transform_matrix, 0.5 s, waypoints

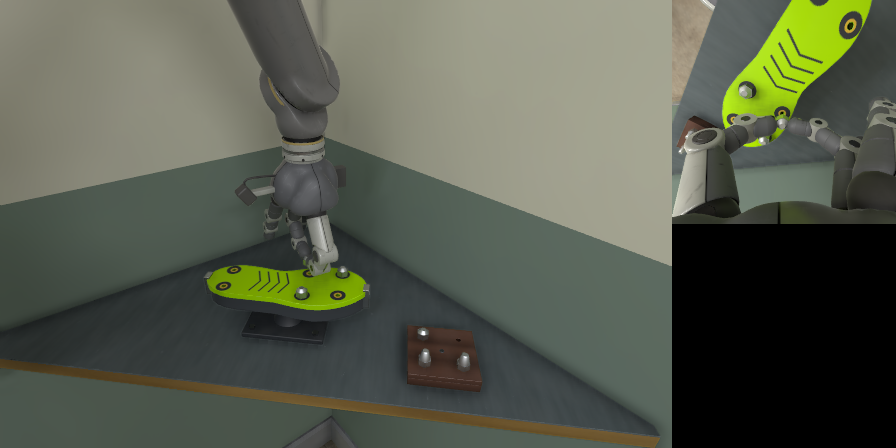R 552 200 104, 0 0 -100, 12 99 0, 12, tips 0 -21 157, 30 114 166, 0 15 160, -30 114 166. Base. Camera 293 -289 461, 48 75 -47, 84 -54 -1
matrix: -0.993 0.117 -0.002 0.552 0.117 0.993 0.002 0.200 0.002 0.001 -1.000 0.104; gripper: 0.012; thumb: 0.000 -0.021 0.157; index: 0.030 0.114 0.166; middle: 0.000 0.015 0.160; ring: -0.030 0.114 0.166
base: 0.000 0.000 0.000

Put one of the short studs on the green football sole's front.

matrix: -0.993 0.117 -0.001 0.551 0.117 0.993 0.002 0.200 0.002 0.002 -1.000 0.091; gripper: 0.000; thumb: 0.000 -0.019 0.157; middle: 0.000 0.012 0.159
